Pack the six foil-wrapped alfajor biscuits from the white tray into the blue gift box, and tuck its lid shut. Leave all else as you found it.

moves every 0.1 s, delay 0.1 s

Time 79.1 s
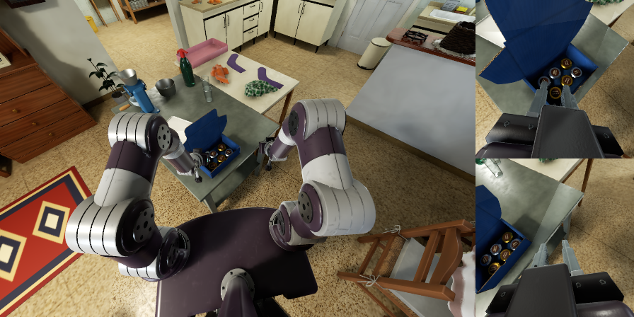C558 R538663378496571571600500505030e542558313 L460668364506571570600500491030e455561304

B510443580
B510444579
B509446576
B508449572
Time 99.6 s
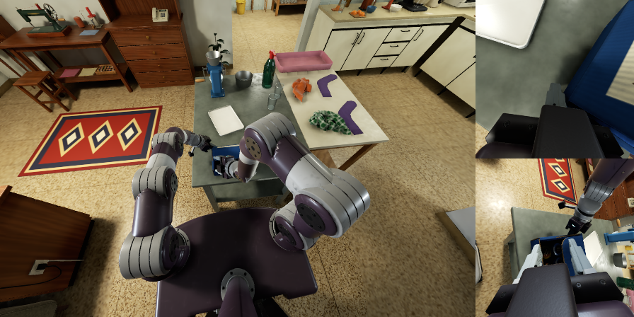C558 R476667351444565551491434574055e520565306 L466705400549582530553500415000e443609333

R500468499481499498500
R499469509482500498500
R498474518482500498500
R497481523483500498500
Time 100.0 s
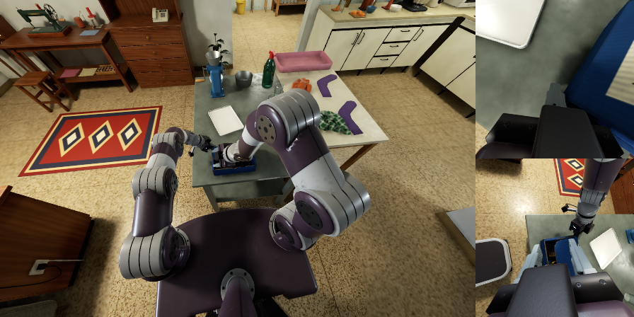C558 R476654352445577532489456589055e524550304 L466705401549582531553500415000e443609334

R497493527485500498500
R498502529487500498500
R499506523491500498500
R500504515494500499500
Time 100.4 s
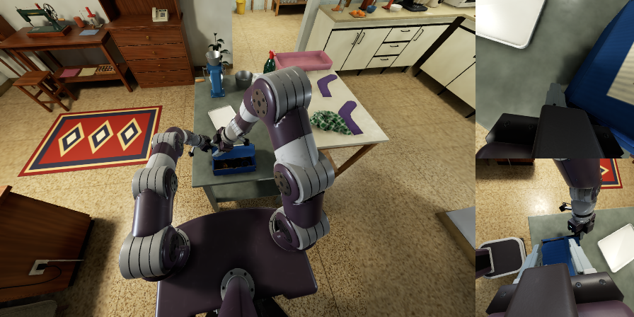C558 R475652364448584515488475596055e523547316 L467705400548582531553500415000e443609333

R500501506
hold
hold
R500499499
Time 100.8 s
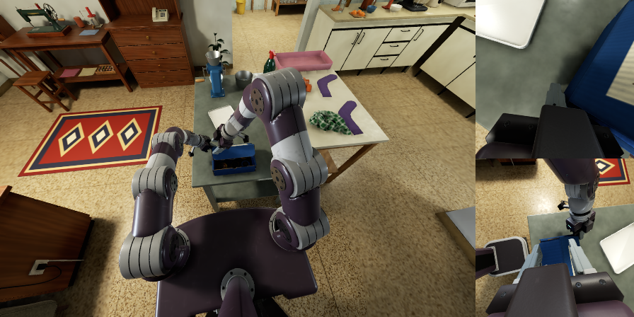C558 R474653366448585512488479597055e522550320 L466705400548582531553500415000e443609333

R500500500
R500505500
R500511500
R500519500
